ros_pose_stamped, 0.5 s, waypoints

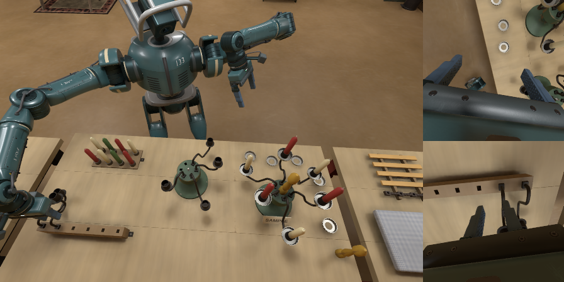R 557 -490 148, 3 0 -100, -19 -98 -1, 34. L 328 286 311, 30 30 -91, 72 -69 1, 110. Base. Camera 851 -12 846, -54 16 -83, 27 96 1
right_pose: {position: {x: 0.5569, y: -0.4896, z: 0.1481}, orientation: {x: -0.995, y: 0.097, z: -0.017, w: 0.002}}
right_gripper: {position: 0.0337}
left_pose: {position: {x: 0.3279, y: 0.2863, z: 0.3108}, orientation: {x: -0.898, y: -0.384, z: -0.200, w: 0.080}}
left_gripper: {position: 0.1100}
base: {forward: 0.0000, left: 0.0000, turn_left: 0.000}

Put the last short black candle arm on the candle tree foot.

right_pose: {position: {x: 0.5587, y: -0.5137, z: 0.1333}, orientation: {x: -0.987, y: 0.162, z: -0.019, w: 0.000}}
right_gripper: {position: 0.0342}
left_pose: {position: {x: 0.3279, y: 0.2867, z: 0.3107}, orientation: {x: -0.898, y: -0.384, z: -0.200, w: 0.080}}
